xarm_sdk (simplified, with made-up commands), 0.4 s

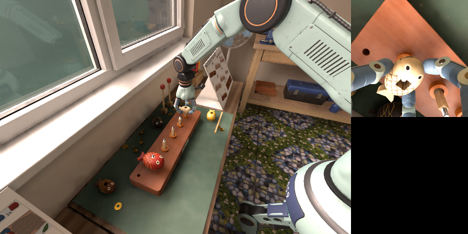R 512 -267 103, -3 -6 -100, -24 97 -5, 40, tips 0 -31 146, 24 12 146, -23 12 146. Base. Camera 291 363 592, 32 -71 -63, -92 -40 -1
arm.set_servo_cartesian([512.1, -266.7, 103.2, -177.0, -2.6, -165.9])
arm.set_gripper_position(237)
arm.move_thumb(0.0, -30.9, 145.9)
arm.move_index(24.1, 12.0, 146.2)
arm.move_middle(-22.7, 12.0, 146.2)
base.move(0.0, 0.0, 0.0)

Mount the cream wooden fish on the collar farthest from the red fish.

arm.set_servo_cartesian([512.8, -267.2, 100.5, -177.0, -2.5, -165.9])
arm.set_gripper_position(146)
arm.move_thumb(0.0, -18.0, 141.3)
arm.move_index(18.1, 4.6, 143.5)
arm.move_middle(-15.4, 2.3, 142.1)
